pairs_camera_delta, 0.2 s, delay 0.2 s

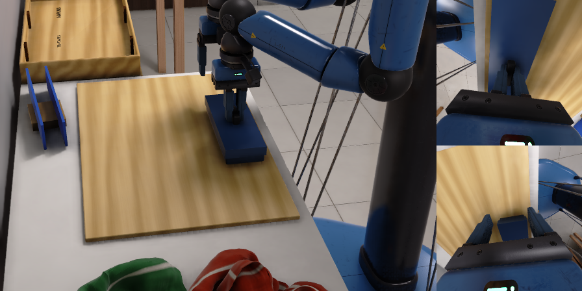R 5 -181 1656, -2 85 53, 98 -8 17, 76. L 35 -69 1541, -2 85 53, -98 9 -17, 14. Base. Camera 1550, 2 -85 -53

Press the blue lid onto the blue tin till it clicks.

R: position x=-1 y=+0 z=+0 rotation rx=-0.1 ry=+0.0 rz=+0.0 | L: position x=+0 y=-5 z=-3 rotation rx=+0.0 ry=+0.0 rz=-0.1 grip=-7 | base forward=+0 left=+0 turn_left=+0.0
